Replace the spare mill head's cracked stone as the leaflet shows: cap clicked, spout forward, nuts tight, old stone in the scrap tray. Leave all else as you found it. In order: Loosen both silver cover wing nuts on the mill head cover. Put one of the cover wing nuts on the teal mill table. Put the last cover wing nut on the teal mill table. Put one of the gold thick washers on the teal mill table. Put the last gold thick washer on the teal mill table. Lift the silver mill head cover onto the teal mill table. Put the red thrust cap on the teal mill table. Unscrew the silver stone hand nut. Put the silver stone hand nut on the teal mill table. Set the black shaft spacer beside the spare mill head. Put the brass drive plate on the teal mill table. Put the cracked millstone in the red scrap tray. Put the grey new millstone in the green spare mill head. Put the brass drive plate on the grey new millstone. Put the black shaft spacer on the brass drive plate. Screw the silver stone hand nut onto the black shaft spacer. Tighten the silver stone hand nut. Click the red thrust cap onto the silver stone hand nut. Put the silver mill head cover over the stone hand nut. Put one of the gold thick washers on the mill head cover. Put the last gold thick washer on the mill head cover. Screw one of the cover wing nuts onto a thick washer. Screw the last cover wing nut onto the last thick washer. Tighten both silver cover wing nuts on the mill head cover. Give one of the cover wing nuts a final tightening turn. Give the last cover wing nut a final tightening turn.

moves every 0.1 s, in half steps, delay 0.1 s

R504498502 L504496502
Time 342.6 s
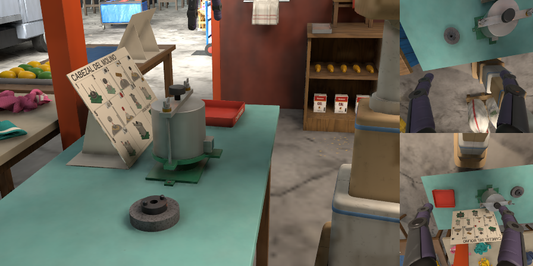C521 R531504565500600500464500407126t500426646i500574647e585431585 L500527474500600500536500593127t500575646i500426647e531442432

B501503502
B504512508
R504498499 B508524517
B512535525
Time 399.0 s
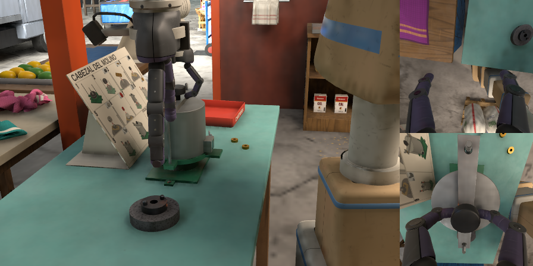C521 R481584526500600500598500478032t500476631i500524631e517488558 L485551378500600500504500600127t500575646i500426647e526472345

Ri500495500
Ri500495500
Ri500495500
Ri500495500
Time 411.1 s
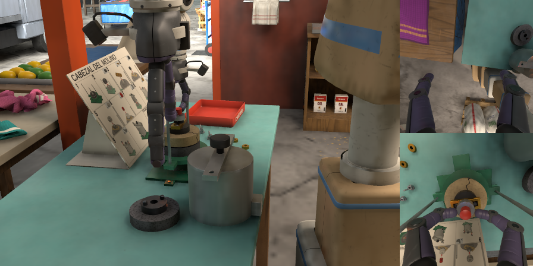C521 R481595526500600500462500407030t500476630i500522630e516497556 L485551378500600500504500600127t500575646i500426647e526472345

hold
Rt500505500i500495500
Rt500503500i500495500
Rt500497500i500495500
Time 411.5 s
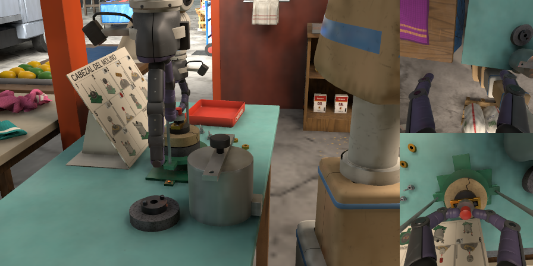C521 R481595526500600500462500407019t500481630i500518630e516497556 L485551378500600500504500600127t500575646i500426647e526472345

Ri500495500
Rt500503498i500495497
Rt500514493i500482488
Rt500520488i500474479
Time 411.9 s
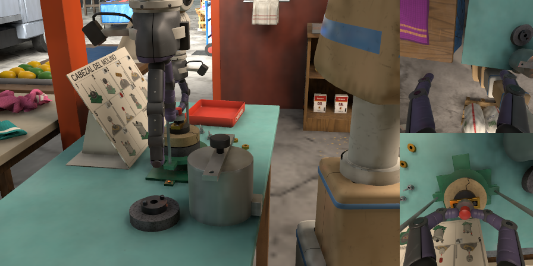C521 R480595526500600500462500407016t500481630i500514630e516497556 L485551377500600500504500600127t500575646i500426647e526472345

Ri500474480
Rt500519488i500471479
Rt500520488i500471478
Rt500520487i500470477
Ri500470476
Rt500521486i500469475
Rt500521485i500468474
R503494500
R503492500
R503490500
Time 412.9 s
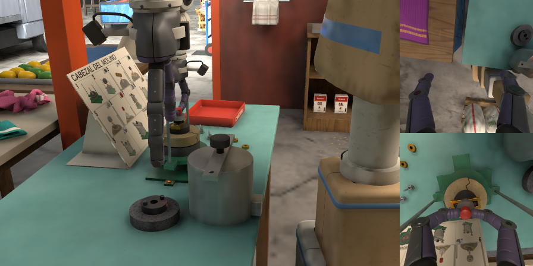C521 R480595526500600500462500407014t500483630i500514631e516497557 L485551378500600500504500600127t500575646i500426647e526472345

R503484500
R503478500
R504478502
R504476502
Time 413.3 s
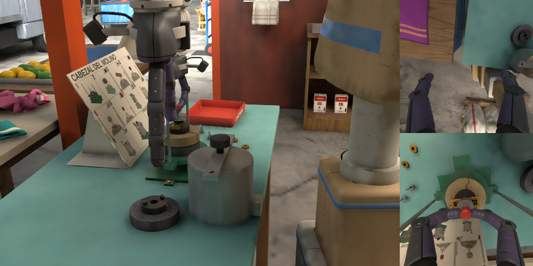C521 R481592526500600500462500407014t500483630i500514631e516495557 L485551378500600500504500600127t500575646i500426647e526472345

R503478500
R503484500
R503490500
hold
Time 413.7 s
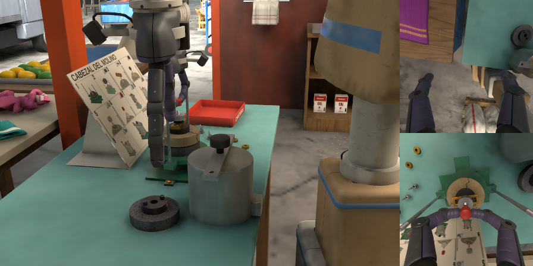C521 R481589526500600500462500407014t500483630i500514631e517493557 L485551378500600500504500600127t500575646i500426647e526472345

hold
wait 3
R504472505500496500500t500518488i500472478
R504446512500488500500t500515491i500476483
R504438530500466500500t500512492i500480486
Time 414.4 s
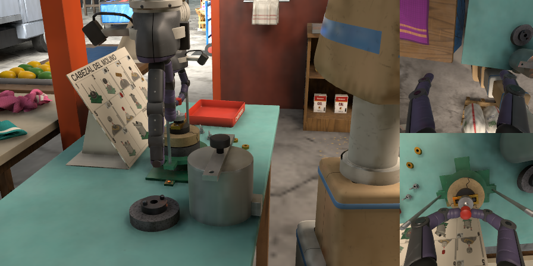C521 R481585526500600500464500407014t500483630i500514631e518490559 L485551378500600500504500600127t500575646i500426647e526472345

R507448553500442500500t500511493i500482488
R507466573500418500500t500510494i500483489
R509482585500404500500t500509495i500485490e529472536
R508488591500396500500i500486491e528488539
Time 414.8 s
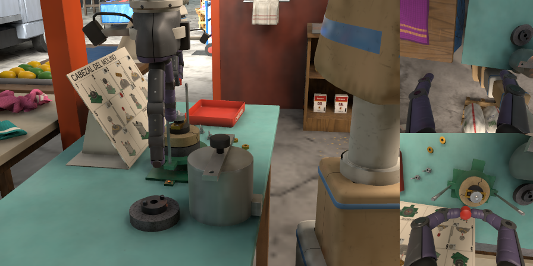C521 R481576538500600500509500400014t500483630i500513631e524483567 L485551378500600500504500600127t500575646i500426647e526472345

R509490592500396500500t500508496i500486492e528498539
R509492592500396500500i500487492e527504537
R507498589501396502500e523512533
R508526578501408502500i500487493e513534526
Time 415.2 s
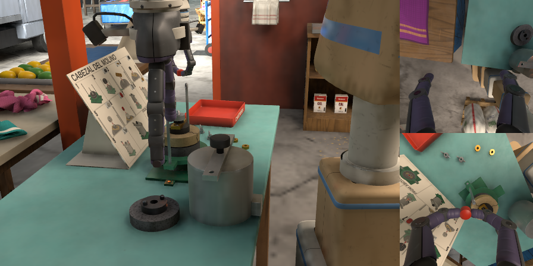C521 R482575557500600499574499433014t500483630i500514630e530483576 L485551378500600500504500600127t500575646i500426647e526472345

R508560568503420500500t500507496i500488493e505550519
R505592545503446500500e492566506
R505610522501472502500e485574497
R505620506
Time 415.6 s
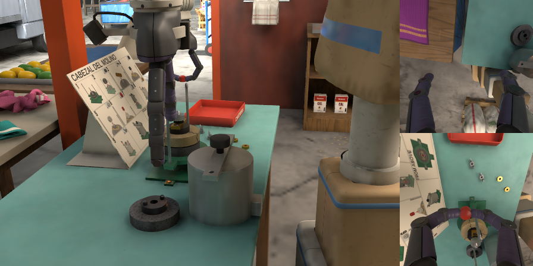C521 R483590569501600500597499475014t500483629i500514630e530496578 L485551378500600500504500600127t500575646i500426647e526473345

R503620500
R502624496
R499618496
R502604496
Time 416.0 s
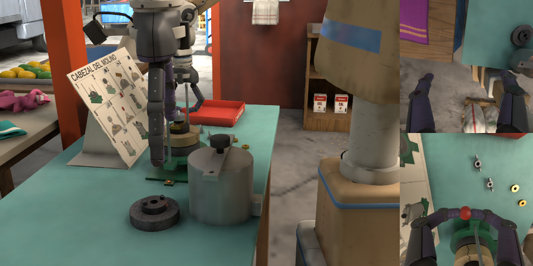C521 R483615570501600499597499478014t500483629i500514630e526512572 L485551378500600500504500600127t500575646i500426647e526472345

R502588496
R502562496
R502540496
R502516496
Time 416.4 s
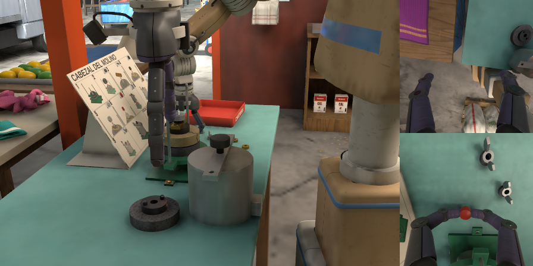C521 R483631570501600499597499478014t500483629i500514630e525523565 L485551378500600500504500600127t500575646i500426647e526472345

R503504498501498502500
hold
R503498498501500502500t500507497
hold
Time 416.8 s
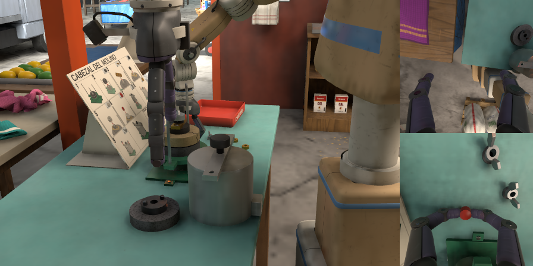C521 R483633570500600500598500478014t500483629i500513630e525525564 L485551378500600500504500600127t500575646i500426647e526472345

hold
R502496499t500505498i500491496
R502494499t500502499i500497498
Rt500499500i500501500
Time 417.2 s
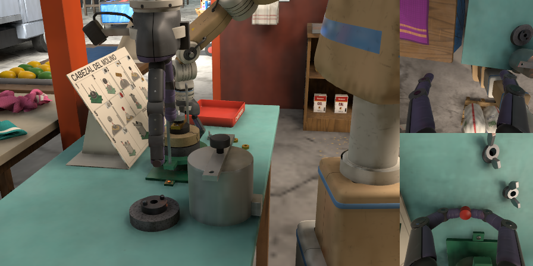C521 R483633569500600500598500478014t500482630i500514630e525525564 L485551378500600500504500600127t500575646i500426647e526472345

R504494499t500497500i500503500
R504494499t500495500i500504500
R503488500t500486501i500515500
R503468500t500490501i500513500
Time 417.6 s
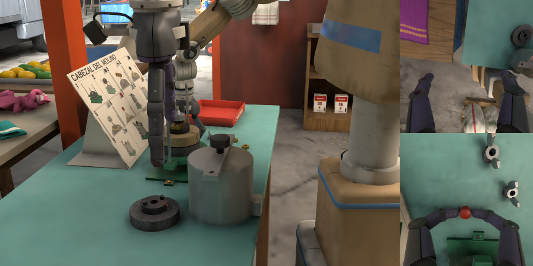C521 R483633569500600500598500478023t500478630i500518631e525524564 L485551378500600500504500600127t500575646i500426647e526472345

R506440498500502500500t500495501
R509410493499512498500t500500499
R518390484499528498500i500501500
R530390466499554498500
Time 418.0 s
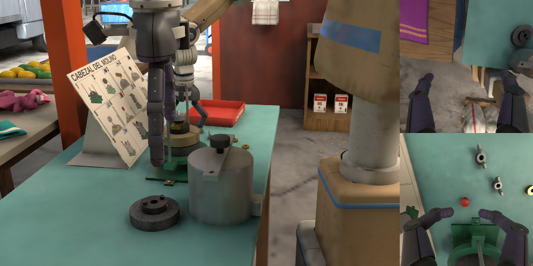C521 R484619569499600500596501473043t500470630i500529631e526515571 L485551378500600500504500600127t500575646i500426647e526472345

R541400452499580498500
R545424444499596498500
R542444441499604498500
R534452437498610497500
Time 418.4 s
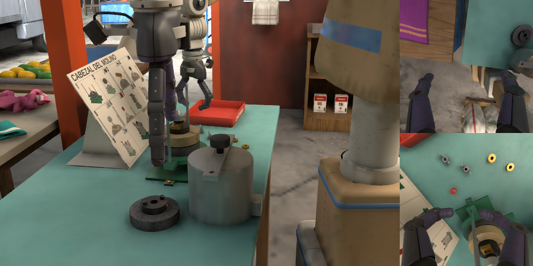C521 R492600557498600500559501419042t500470630i500529631e534505582 L485551378500600500504500600127t500575646i500426647e526472345

R524454437498610497500e484482487
R513456439498606497500e470464475
R500454439499608498500e464456465 Le497500505
R488454440499608498500e461456457 Le498500504
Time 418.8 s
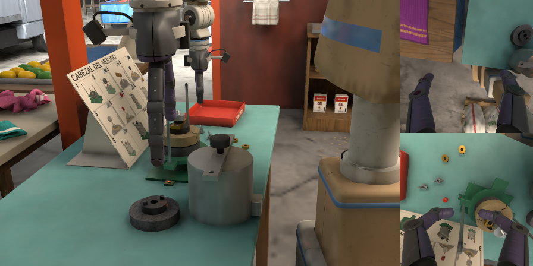C521 R495591545499600500485500401042t500470630i500529631e530499579 L485551378500600500504500600127t500575646i500426647e526472345

R478454443499606498500e462458451
R467456445499606498500e460464443
R458462447499604498500e460466437
R455486449499596498500e461488434
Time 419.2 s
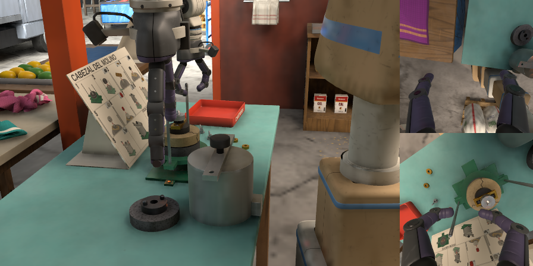C521 R488582533500600500421500439042t500470630i500529631e522490568 L485551378500600500504500600127t500575646i500426647e526472345

R458516457500586500500
R471554470498562501500
R485578484498534501500
R496572495500516503500
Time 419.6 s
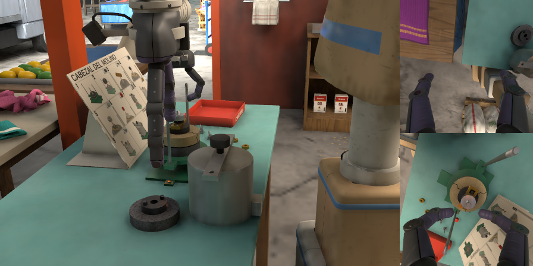C521 R481592526501600500402501481042t500470630i500529631e517498558 L485551377500600500504500600127t500575646i500426647e526472345

R502550499
R504524502
hold
hold
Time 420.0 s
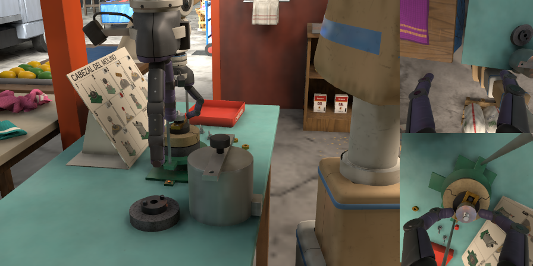C521 R480599526500600500401500483042t500470630i500529631e516502557 L485551378500600500504500600127t500575646i500426647e526472345

hold
Rt500506500i500495500
hold
Ri500495500
Rt500503500i500495500
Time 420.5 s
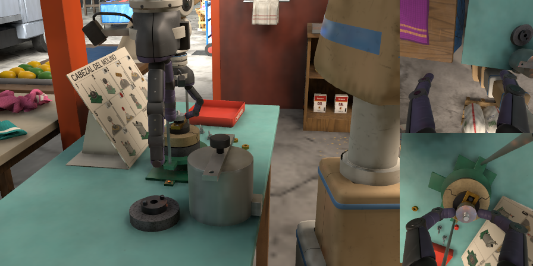C521 R480599526500600500401500483033t500475630i500525631e516502557 L485551378500600500504500600127t500575646i500426647e526472345

Rt500497500i500495500
Rt500498500i500499500
Rt500507496i500487493
Rt500517492i500475484
Rt500521488i500468476
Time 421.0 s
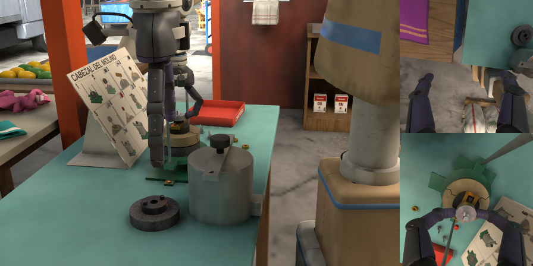C521 R480599526499600500401499483030t500475629i500522630e516502557 L485551378500600500504500600127t500575646i500426647e526472345

Ri500469478
R503496500500496500500t500522488i500467477
R503496500500488500500
R503498500500460500500t500521488
R503498500500420500500e494484487
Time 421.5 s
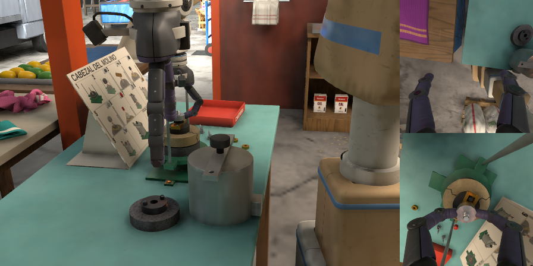C521 R480599526500600500403500477027t500478629i500521630e516502557 L485551378500600500504500600127t500575646i500426647e526472345

R503498500500390500500
R503498500500380500500
R503498500498380501500e496478485
R504498499498380501500e497486490
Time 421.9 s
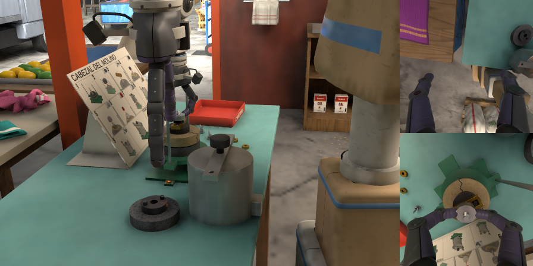C521 R480599526500600500446500416027t500478629i500521630e515497555 L485551378500600500504500600127t500575646i500426647e526472345

R504498499500378500500e495498494
R504498499500380500500
R504498499500380500500e496504498
R506498501500380500500
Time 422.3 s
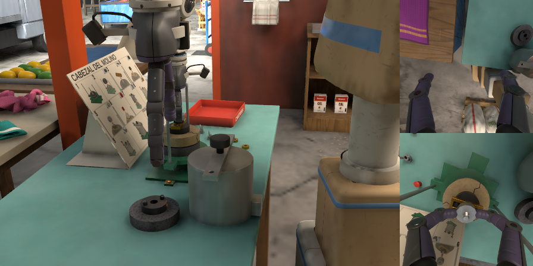C521 R481599526500600500519500402027t500477629i500521630e515496554 L485551378500600500504500600127t500575646i500426647e526472345

R506498501500380500500e499506498
R506498501500378500500e497504500
R504498502498378501500e500504500
R504498502500378500500e499504498 Le492508503
